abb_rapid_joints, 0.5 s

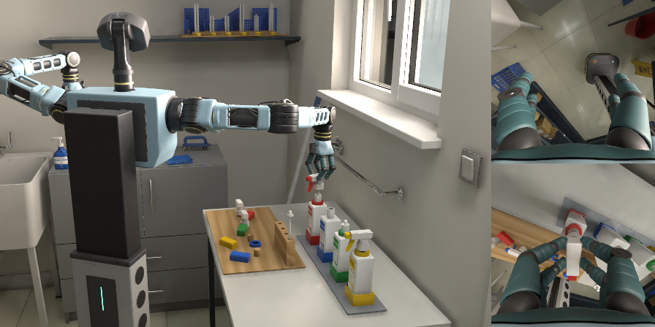R joints 59 94 -67 85 -85 83 -61, 374 -579 266, -1 4 -100, -61 -79 -2, 15, tips 19 -14 129, 19 17 130, -19 15 130, -19 -16 130. L joints 29 112 -14 118 115 -95 111, 341 409 436, 0 0 -100, 0 -100 0, 112, tips 19 66 131, 19 -66 131, -19 -66 131, -19 66 131. Torso joints 833. Base. Camera -1424 -888 840, 91 30 -28, 31 -95 0
T_ROB_R: MoveAbsJ [59.2,94.0,-67.3,84.7,-85.3,83.2,-61.4], vmax, fine, tool0;
T_ROB_R: g_MoveTo 15.0;
T_ROB_R: Set_thumb [18.7,-14.2,129.4];
T_ROB_R: Set_index [18.6,17.0,130.2];
T_ROB_R: Set_middle [-18.6,14.9,130.4];
T_ROB_R: Set_ring [-18.6,-16.3,129.8];
T_ROB_L: MoveAbsJ [28.7,111.7,-13.8,117.7,114.6,-95.2,110.8], vmax, fine, tool0;
T_ROB_L: g_MoveTo 111.7;
T_ROB_L: Set_thumb [18.6,66.1,131.0];
T_ROB_L: Set_index [18.6,-66.1,131.0];
T_ROB_L: Set_middle [-18.6,-66.1,131.0];
T_ROB_L: Set_ring [-18.6,66.1,131.0];
Set_torso [832.6];
Set_base [0.0,0.0,0.0];

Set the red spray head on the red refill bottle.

T_ROB_R: MoveAbsJ [58.7,94.3,-67.8,85.2,-85.1,82.0,-61.1], vmax, fine, tool0;
T_ROB_R: g_MoveTo 0.3;
T_ROB_R: Set_thumb [18.6,11.5,114.7];
T_ROB_R: Set_index [18.6,-23.9,101.8];
T_ROB_R: Set_middle [-18.6,-26.1,100.9];
T_ROB_R: Set_ring [-18.6,22.8,103.2];
